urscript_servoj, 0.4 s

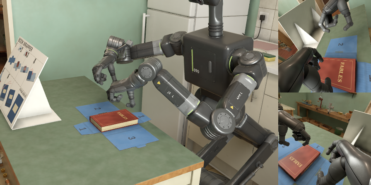R joints 65 54 -44 119 65 -60 48, 524 -133 118, 8 48 -87, 95 24 22, 32, tips 16 13 114, 16 77 109, 6 43 75, -10 40 66, -21 39 60. L joints 68 20 -39 97 66 -82 2, 541 9 88, -3 -19 -98, -58 80 -13, 32, tips 16 -15 110, 15 -80 113, 7 -44 74, -10 -40 67, -21 -39 60. Torso joints 176. Base. Camera 1144 1033 589, -52 -78 -35, -84 54 5
servoj([1.1426, 0.9434, -0.7740, 2.0786, 1.1367, -1.0391, 0.8431]) # right
rq_move(169) # right
set_thumb([0.016, 0.013, 0.114]) # right
set_index([0.016, 0.077, 0.109]) # right
set_middle([0.006, 0.043, 0.075]) # right
set_ring([-0.010, 0.040, 0.066]) # right
set_little([-0.021, 0.039, 0.060]) # right
servoj([1.1812, 0.3553, -0.6868, 1.6988, 1.1451, -1.4285, 0.0374]) # left
rq_move(169) # left
set_thumb([0.016, -0.015, 0.110]) # left
set_index([0.015, -0.080, 0.113]) # left
set_middle([0.007, -0.044, 0.074]) # left
set_ring([-0.010, -0.040, 0.067]) # left
set_little([-0.021, -0.039, 0.060]) # left
set_torso([0.176])
set_base([0.000, 0.000, 0.0000])

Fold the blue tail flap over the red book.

servoj([1.4215, 0.5943, -0.9780, 1.6761, 1.1225, -1.3095, 0.6222]) # right
rq_move(187) # right
set_thumb([0.016, 0.019, 0.107]) # right
set_index([0.016, 0.075, 0.108]) # right
set_ring([-0.010, 0.041, 0.066]) # right
set_little([-0.021, 0.039, 0.059]) # right
servoj([1.0811, 0.3841, -0.6549, 1.8026, 1.0217, -1.3625, 0.2532]) # left
rq_move(189) # left
set_thumb([0.016, -0.019, 0.106]) # left
set_index([0.016, -0.074, 0.107]) # left
set_middle([0.006, -0.043, 0.075]) # left
set_ring([-0.010, -0.040, 0.066]) # left
set_little([-0.021, -0.039, 0.059]) # left
